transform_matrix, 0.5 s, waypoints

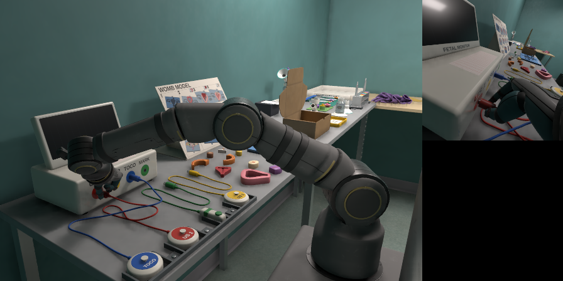R 629 130 54, 49 -3 -87, -6 -100 0, 1, tips 9 32 104, 13 53 107, 6 37 53. Base. Camera -9 642 431, 50 -82 -29, -85 -52 0
matrix: 0.867 -0.059 0.495 0.629 -0.050 -0.998 -0.032 0.130 0.496 0.003 -0.868 0.054; gripper: 0.001; thumb: 0.009 0.032 0.104; index: 0.013 0.053 0.107; middle: 0.006 0.037 0.053
base: 0.000 0.000 0.000

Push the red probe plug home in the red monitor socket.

matrix: 0.864 -0.049 0.501 0.632 -0.043 -0.999 -0.024 0.132 0.501 0.000 -0.865 0.054; gripper: 0.000; thumb: 0.016 0.063 0.087; index: 0.020 0.017 0.087
